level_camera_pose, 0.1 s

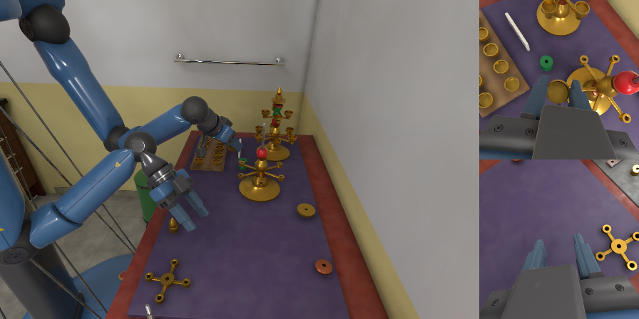R -99 480 475, 59 74 -32, -47 0 -88, 44. L -10 436 781, 47 74 48, 71 0 -71, 35. Base. Camera 596, 1 54 84, 100 -2 0
R475620369559574468453500412044 L497609445547574548571500429035 B500500500

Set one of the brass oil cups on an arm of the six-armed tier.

R469623360554574459439500420044 L503606433549574546568500427000
